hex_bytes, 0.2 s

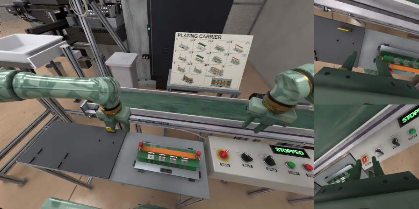R 360 380 245, 0 100 0, 88 0 -48, 31. L -157 426 271, 0 100 0, 99 0 -16, 56. Base. Head 9 46. Camera 1373, 0 72 70, 100 0 0

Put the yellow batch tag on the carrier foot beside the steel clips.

800800800800800800B849085E290F7F18117E57D9800800800800800
